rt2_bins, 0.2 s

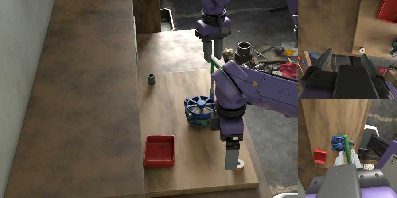R 411 -111 241, 0 0 -100, -92 -39 0, 24. L 410 261 206, 0 0 -100, 0 -100 0, 94. Base. Camera 538 1027 982, 6 -78 -62, -100 -2 -7

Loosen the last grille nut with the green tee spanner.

0 128 128 116 128 129 126 189 128 128 128 128 128 128 0 128 128 128
